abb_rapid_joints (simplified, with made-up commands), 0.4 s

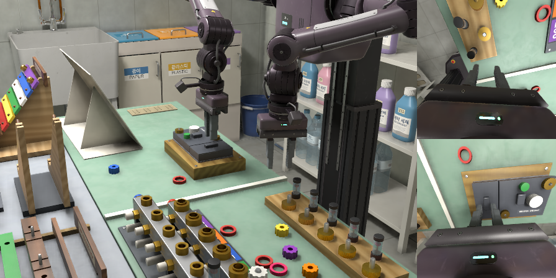R joints 97 -3 -111 84 -69 9 -4, 433 74 104, 0 0 -100, 2 -100 0, 19. L joints 110 75 -127 122 -72 -5 26, 366 328 107, 0 0 -100, 95 -32 0, 35. Torso joints 757. Base. Camera 981 1291 613, -38 -85 -37, -91 40 0
T_ROB_R: MoveAbsJ [96.7,-2.7,-111.3,83.9,-69.0,8.7,-4.2], v10, fine, tool0;
T_ROB_R: g_MoveTo 19.2;
T_ROB_L: MoveAbsJ [110.4,75.1,-126.9,121.8,-72.4,-4.9,25.7], v10, fine, tool0;
T_ROB_L: g_MoveTo 35.4;
Set_torso [757.3];
Set_base [0.0,0.0,0.0];

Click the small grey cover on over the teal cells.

T_ROB_R: MoveAbsJ [105.5,-1.7,-109.5,87.7,-70.6,16.1,-1.6], v200, fine, tool0;
T_ROB_L: MoveAbsJ [110.2,75.0,-127.0,121.7,-72.2,-5.0,25.6], v10, fine, tool0;
Set_torso [758.1];
